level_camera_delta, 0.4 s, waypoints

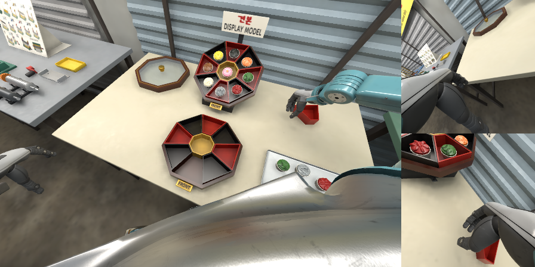R 389 455 401, -1 100 -8, 13 8 99, 25, tips 15 27 125, 21 66 125, 4 67 125. L -482 426 136, 0 100 0, 27 0 -96, 96, tips 15 12 123, 21 -105 124, 4 -105 125. Base. Head -19 57. Camera 528, 0 84 54, 100 0 0

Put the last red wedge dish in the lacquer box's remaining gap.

R620505581501484500500t500500500i500500500m500500501 L500500500t500500500i500500500m500500500 B500500500 E501500
